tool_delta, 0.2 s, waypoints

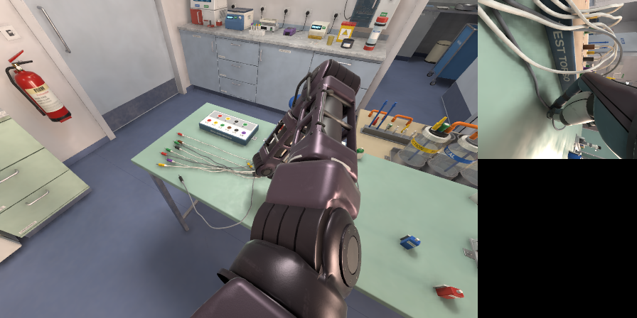R 222 550 354, 50 74 -44, 67 0 74, 0, tips 14 36 105, 14 46 106, 5 37 58, -8 34 53, -17 33 47. Base. Head -56 48. Camera 1413, 0 74 67, 100 0 0

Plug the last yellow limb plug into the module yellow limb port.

R490502498500500500500t500512496i502485495m500500497r500500499l500500498 B500500500
